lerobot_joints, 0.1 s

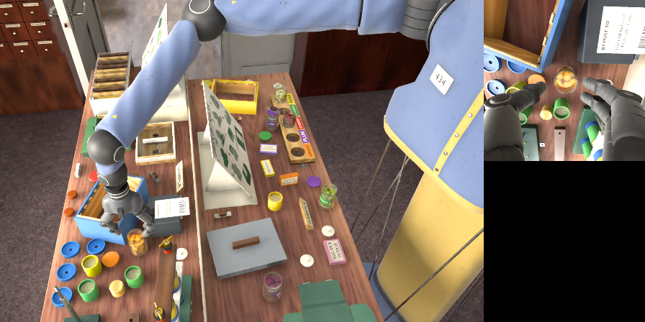R joints 84 32 -114 68 -65 5 -35, 880 -321 902, 0 -1 -100, -96 29 0, 64, tips 0 -44 177, 15 42 178, -15 42 178. Torso joints 887. Base. Camera 856 487 1956, -27 -64 -72, -92 39 0
{"j1.pos": 84.5, "j2.pos": 31.7, "j3.pos": -113.6, "j4.pos": 67.9, "j5.pos": -64.7, "j6.pos": 5.3, "j7.pos": -34.9, "grip.pos": 42, "thumb_x.pos": 0.0, "thumb_y.pos": -44.1, "thumb_z.pos": 176.8, "index_x.pos": 15.2, "index_y.pos": 42.3, "index_z.pos": 177.9, "middle_x.pos": -15.2, "middle_y.pos": 42.1, "middle_z.pos": 178.0, "t1.pos": 887.3, "forward.pos": 0.0, "left.pos": 0.0, "turn_left.pos": 0.0}

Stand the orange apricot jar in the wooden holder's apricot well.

{"j1.pos": 84.5, "j2.pos": 31.8, "j3.pos": -113.6, "j4.pos": 68.1, "j5.pos": -64.6, "j6.pos": 5.2, "j7.pos": -35.0, "grip.pos": 42, "thumb_x.pos": 0.0, "thumb_y.pos": -43.9, "thumb_z.pos": 176.9, "index_x.pos": 15.2, "index_y.pos": 42.1, "index_z.pos": 178.0, "middle_x.pos": -15.2, "middle_y.pos": 42.4, "middle_z.pos": 178.0, "t1.pos": 887.3, "forward.pos": 0.0, "left.pos": 0.1, "turn_left.pos": 0.0}
